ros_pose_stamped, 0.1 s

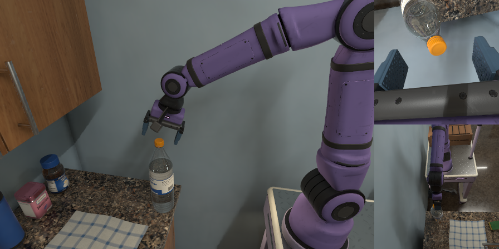R 749 -110 1265, 31 -4 -95, 94 13 31, 94. Camera 552 465 1640, 17 -85 -49, -98 -20 0
pose: {position: {x: 0.7494, y: -0.1099, z: 1.2648}, orientation: {x: 0.653, y: 0.740, z: 0.091, w: 0.132}}
gripper: {position: 0.0940}

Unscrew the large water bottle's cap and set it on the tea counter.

pose: {position: {x: 0.7536, y: -0.1097, z: 1.2607}, orientation: {x: 0.718, y: 0.676, z: 0.107, w: 0.123}}
